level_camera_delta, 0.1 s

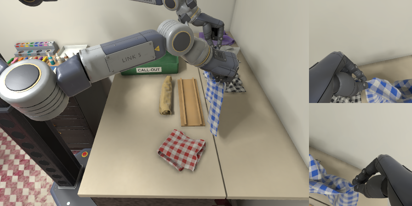R 178 366 475, 17 94 29, 99 -16 -4, 0, tips 14 41 126, 24 49 125, 7 51 125, -10 43 56, -22 42 51. L 206 369 659, 19 91 -37, -98 13 -18, 0, tips 16 -39 126, 19 -52 126, 7 -45 63, -10 -43 56, -22 -42 51. Base. Camera 641, -5 70 72, 100 7 0

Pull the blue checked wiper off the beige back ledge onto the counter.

R495493499499502499500t503523492i497491496m499492496r500499500l500500500 L494493503502502498500t500477491i500519492m500500499r500500499l500500500 B500500500
